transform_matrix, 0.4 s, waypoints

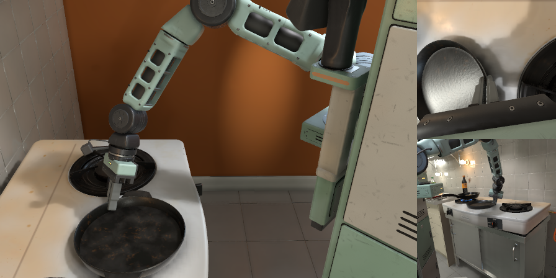R 611 329 842, -12 42 -90, 93 -27 -25, 4. Camera -111 766 1517, 58 -64 -51, -73 -68 2
matrix: 0.346 0.931 -0.117 0.611 0.866 -0.269 0.421 0.329 0.360 -0.247 -0.900 0.842; gripper: 0.004

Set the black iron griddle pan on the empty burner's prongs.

matrix: 0.333 0.943 -0.004 0.605 0.868 -0.305 0.393 0.326 0.369 -0.135 -0.920 0.876; gripper: 0.000
